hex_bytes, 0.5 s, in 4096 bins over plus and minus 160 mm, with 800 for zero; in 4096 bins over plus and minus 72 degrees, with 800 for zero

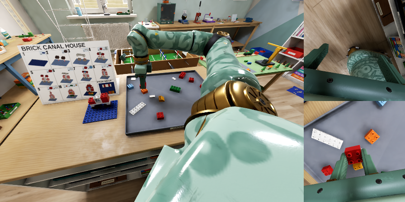R -45 321 432, 1 100 0, 5 0 100, 30. L -351 563 -143, 0 100 0, 53 0 85, 110. Base. Head -58 46. Camera 1229, 0 72 69, 100 0 0

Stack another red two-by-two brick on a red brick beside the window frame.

E685FF71D7FF7FD723D31800800800800800800000800800800800800
